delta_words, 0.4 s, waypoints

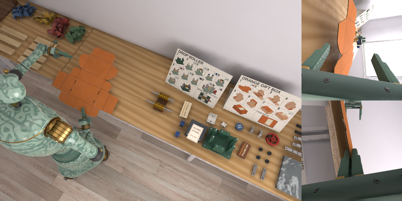R -543 1546 601, -17 -32 93, -17 -92 -35, 3. L -660 1402 991, 97 15 -20, 6 -92 -39, 90. Base. Camera 1527, -2 92 40, 100 2 0

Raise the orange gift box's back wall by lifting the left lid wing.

R down 5 away 2 tipaway 7 tipright 4 close 3 L right 5 down 2 away 3 tipnear 2 cw 1 tipright 5 B500500500
